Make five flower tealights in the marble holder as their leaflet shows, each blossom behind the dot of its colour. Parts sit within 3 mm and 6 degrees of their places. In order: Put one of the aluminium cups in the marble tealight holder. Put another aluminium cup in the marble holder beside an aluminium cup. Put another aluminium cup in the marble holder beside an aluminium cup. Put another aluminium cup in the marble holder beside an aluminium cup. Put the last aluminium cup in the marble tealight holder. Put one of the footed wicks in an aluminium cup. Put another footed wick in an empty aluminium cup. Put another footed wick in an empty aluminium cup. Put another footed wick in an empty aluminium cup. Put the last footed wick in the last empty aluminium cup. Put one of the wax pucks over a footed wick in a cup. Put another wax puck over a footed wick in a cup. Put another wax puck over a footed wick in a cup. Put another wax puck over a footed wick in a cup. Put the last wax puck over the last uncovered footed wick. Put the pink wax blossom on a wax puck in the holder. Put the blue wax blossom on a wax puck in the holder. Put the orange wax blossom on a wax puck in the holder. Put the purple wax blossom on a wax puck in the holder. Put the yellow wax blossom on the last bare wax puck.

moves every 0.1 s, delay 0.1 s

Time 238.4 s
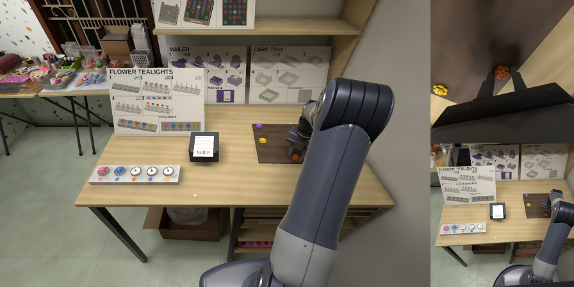C545 R583656380500600500576500435037e558550315 E494545

hold
R500500499500500500497
hold
R500500500500500500497
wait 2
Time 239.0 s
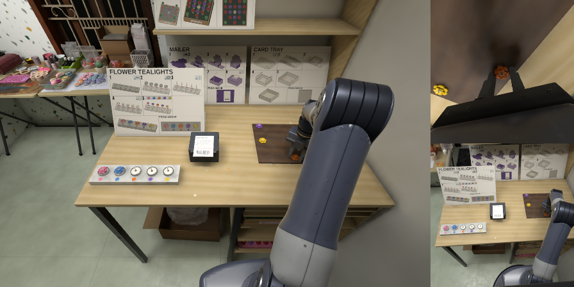C545 R583656380500600500576500435032e558550315 E494545

R499493499
R495487497
R483485491
R470487484
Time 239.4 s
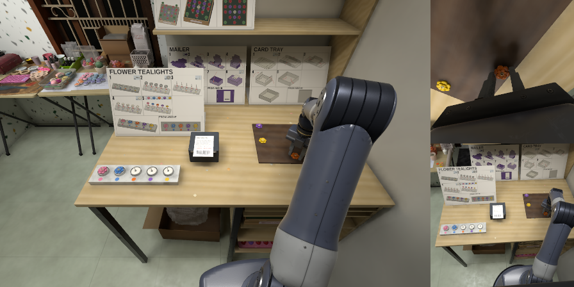C545 R581652379500600500576500435032e557549313 E494545

R460490480500499500500
R454493477500498500500
R452495476500498500500
R452495476500498501500
